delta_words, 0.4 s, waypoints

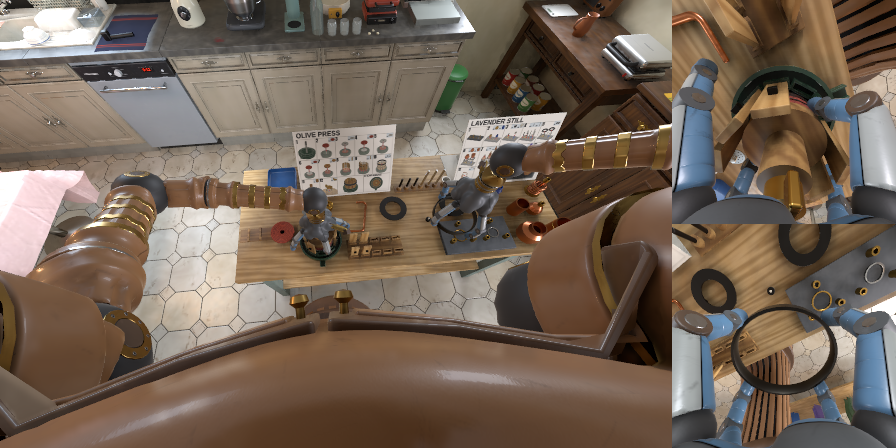R 416 721 371, 0 100 0, 37 0 -93, 140, tips 0 -79 179, 79 0 179, 0 80 179, -80 0 179. L -65 871 347, 0 100 0, 40 0 -92, 91, tips 0 57 177, 121 0 176, 0 -54 177, -116 0 177. Base. Camera 1743, 0 91 42, 100 0 0

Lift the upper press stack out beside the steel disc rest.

R right 0 close 15t499518499i467503496m499463496r538504495 L up 14 away 1 close 15t500470490i500500500m500544481r500500500 B500500500
